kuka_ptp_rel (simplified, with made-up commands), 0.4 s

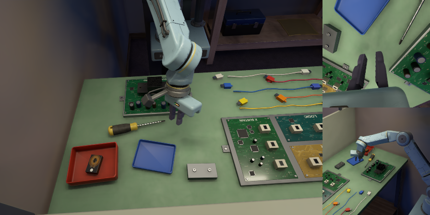R joints 18 46 31 75 -53 61 -124, 722 -39 86, 28 -11 -96, -76 -64 -15, 19. Torso joints 464. Camera 1055 -79 570, -61 1 -79, 5 100 -3

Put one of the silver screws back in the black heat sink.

PTP_REL {A1 -8.27, A2 12.51, A3 -1.62, A4 -22.54, A5 -6.70, A6 2.25, A7 -18.59}
